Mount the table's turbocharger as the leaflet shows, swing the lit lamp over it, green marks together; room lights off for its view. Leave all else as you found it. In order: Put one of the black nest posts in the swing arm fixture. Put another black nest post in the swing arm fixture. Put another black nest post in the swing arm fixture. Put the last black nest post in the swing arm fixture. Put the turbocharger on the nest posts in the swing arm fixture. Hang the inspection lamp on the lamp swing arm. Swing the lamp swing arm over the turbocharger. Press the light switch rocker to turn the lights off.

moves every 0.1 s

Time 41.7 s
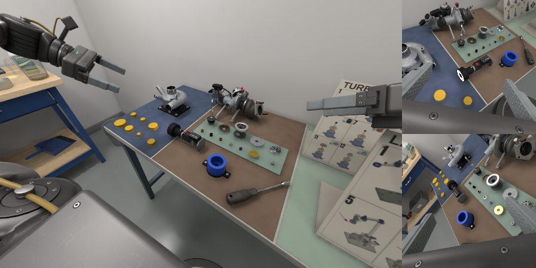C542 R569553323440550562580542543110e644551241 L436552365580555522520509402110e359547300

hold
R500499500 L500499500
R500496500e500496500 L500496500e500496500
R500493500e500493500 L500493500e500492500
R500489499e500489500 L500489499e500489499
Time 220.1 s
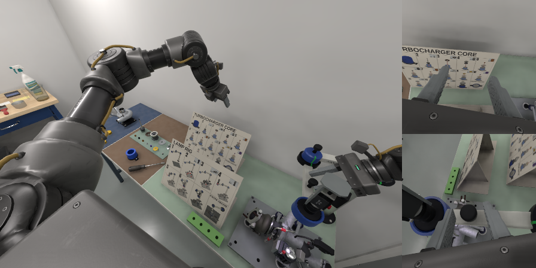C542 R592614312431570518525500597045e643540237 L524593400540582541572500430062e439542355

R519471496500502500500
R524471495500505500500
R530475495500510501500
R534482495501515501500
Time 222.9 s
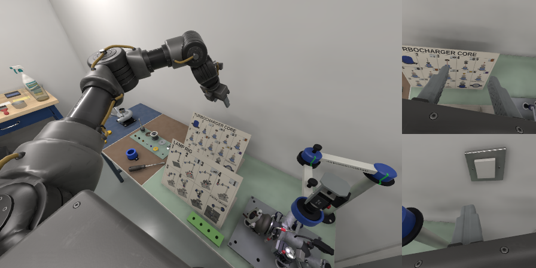C542 R694614306533551580593500462000e653555193 L524593400540582541572500430062e438542356

R533510520502510499500
R528505527501505500500
R524502531e498503543
R520500529e496502539
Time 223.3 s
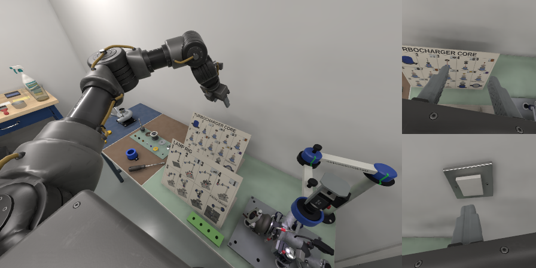C542 R706616317538550578590501456000e653557209 L524593400540582541572500430062e438542356

R515499523e496504532
R509499514e497504520
R503499506e498501507
Re499498502
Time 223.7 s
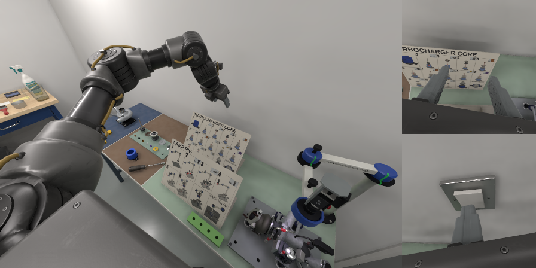C542 R710616322538550578590500456000e652559218 L524593400540582541572500430062e438542356

hold
hold
hold
hold
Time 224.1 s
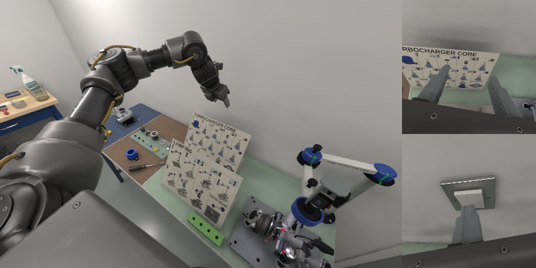C542 R710616322538550578590500456000e652558218 L524593400540582541572500430062e438542356

hold
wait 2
R500500501
R502500503
R503500505
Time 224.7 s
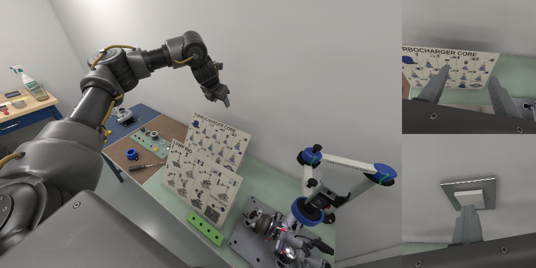C542 R710616323538550578590500456000e652558219 L524593400540582541572500430062e438542356

R503499505
R503499505
R504499504
R504499504
